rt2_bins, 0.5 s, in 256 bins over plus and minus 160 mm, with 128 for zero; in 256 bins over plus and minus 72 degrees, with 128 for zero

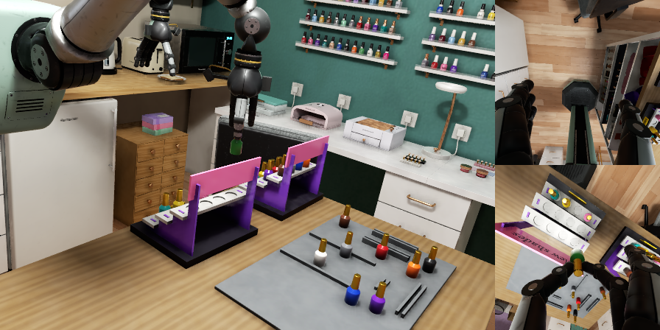R 368 -454 1120, 0 -1 -100, 83 55 -1, 9, tips 0 -13 144, 23 78 145, 0 13 146, -23 89 140. L 584 80 1158, 0 0 -100, 0 -100 0, 126, tips 0 76 145, 23 -74 147, 0 -74 147, -23 -74 147. Base. Camera -410 -1034 1397, 77 54 -34, 61 -78 14

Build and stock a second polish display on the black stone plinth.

0 123 152 46 128 128 128 255 128 128 128 128 128 128 128 128 128 128 128 128 128 128 128 128 128 128 0 128 128 128 128 128 128 128 128 128 128 128 128 128 128 128
